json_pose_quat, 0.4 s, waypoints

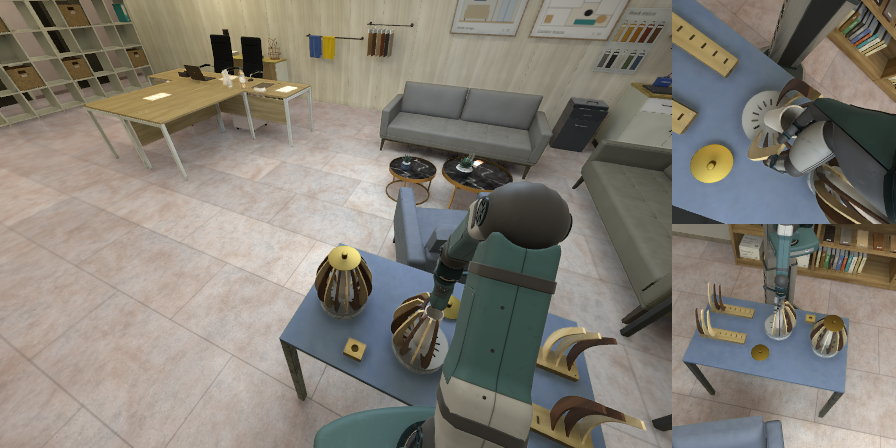R 478 -204 1075, 48 -36 -80, -64 48 -60, 11, tips 15 26 124, 15 64 126, 6 40 64. Base. Camera 24 168 1820, 75 -4 -66, -6 -100 0
{"arm": {"position": [0.478, -0.204, 1.075], "rotation": [0.141, -0.421, 0.850, -0.284], "gripper": 0.011, "thumb": [0.015, 0.026, 0.124], "index": [0.015, 0.064, 0.126], "middle": [0.006, 0.040, 0.064]}, "base": [0.000, 0.000, 0.000]}

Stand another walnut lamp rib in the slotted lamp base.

{"arm": {"position": [0.437, -0.201, 1.120], "rotation": [0.097, -0.287, 0.903, -0.303], "gripper": 0.016, "thumb": [0.015, 0.025, 0.124], "index": [0.015, 0.069, 0.125], "middle": [0.006, 0.042, 0.072]}}
